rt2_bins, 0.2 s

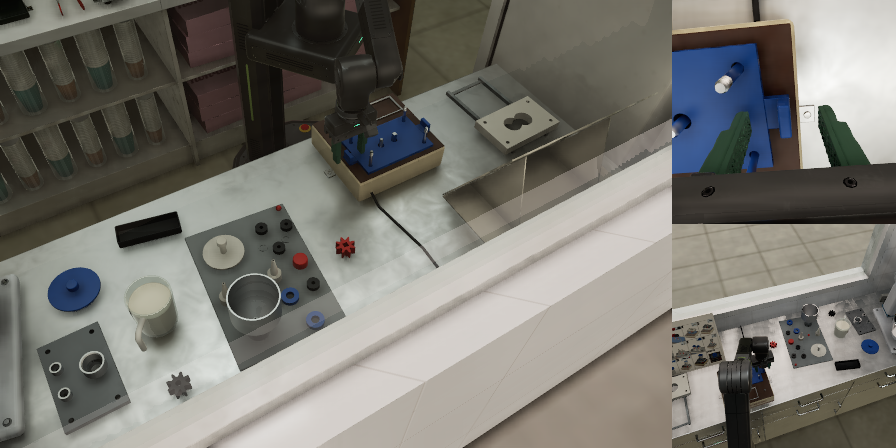R 341 -488 99, 1 0 -100, -60 -80 -1, 56. Base. Camera 648 -1410 1099, -20 57 -80, 93 38 3

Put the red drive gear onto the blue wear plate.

0 129 132 147 127 130 128 125 128 128 128
